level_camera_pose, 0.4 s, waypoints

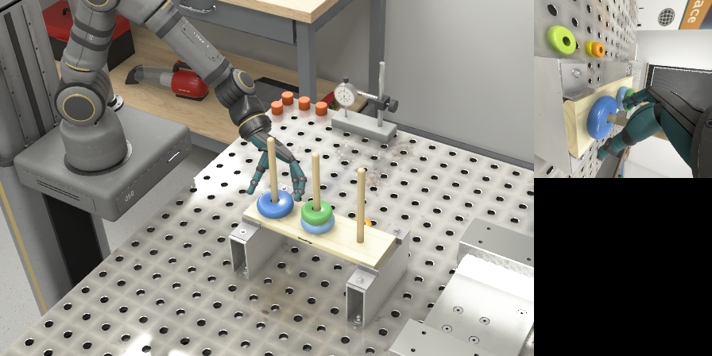R -46 955 1130, -20 71 -68, 96 0 -28, 81, tips 13 -8 104, 18 86 105, 3 86 105. Base. Camera 1114, -4 63 78, 100 6 0
R488739532480571432596500472081t500500500i500500500m500500500 B500500500

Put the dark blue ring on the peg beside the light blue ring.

R488745532481571432596500472080
